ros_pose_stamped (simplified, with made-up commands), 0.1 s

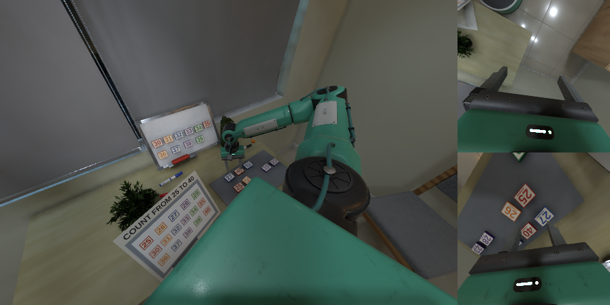R 408 -470 862, -15 3 -99, 71 70 -8, 57. L 504 497 1304, 0 0 -100, 0 100 0, 110. Base. Head -50 45. Camera 106 -63 1484, 45 -54 -71, -77 -64 0
right_pose: {position: {x: 0.4085, y: -0.4698, z: 0.8622}, orientation: {x: -0.389, y: -0.918, z: 0.014, w: 0.075}}
right_gripper: {position: 0.0566}
left_pose: {position: {x: 0.5037, y: 0.4967, z: 1.3042}, orientation: {x: 0.000, y: -1.000, z: 0.001, w: 0.001}}
left_gripper: {position: 0.1100}
base: {forward: 0.0000, left: 0.0000, turn_left: 0.000}
head: {pan: -0.876, tilt: 0.790}

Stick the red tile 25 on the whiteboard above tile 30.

right_pose: {position: {x: 0.3620, y: -0.4504, z: 0.8434}, orientation: {x: -0.216, y: -0.970, z: -0.001, w: 0.110}}
left_pose: {position: {x: 0.5038, y: 0.4969, z: 1.3040}, orientation: {x: 0.000, y: -1.000, z: 0.000, w: 0.000}}
